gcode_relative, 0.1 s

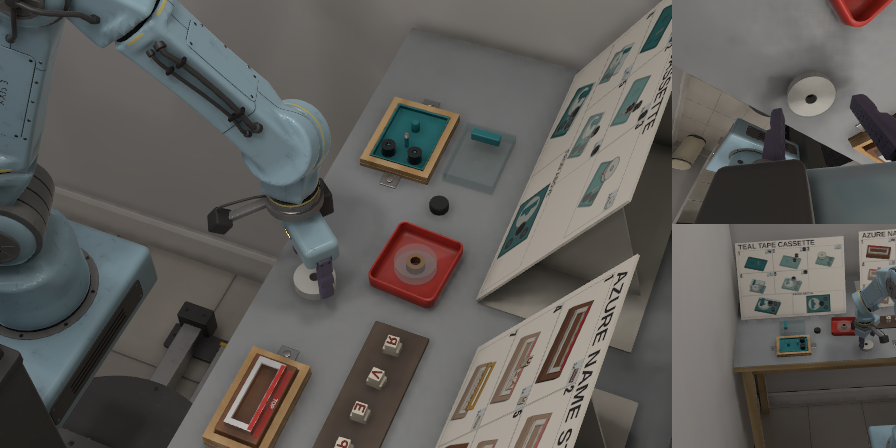R 171 -362 41, 1 -1 -100, -64 -77 0, 66. Camera -553 -801 1146, 55 29 -78, 41 -91 -6

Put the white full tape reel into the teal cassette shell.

G91 G1 X0.6 Y-0.1 Z-4.3 A0.0 B0.0 C0.2 S66.1
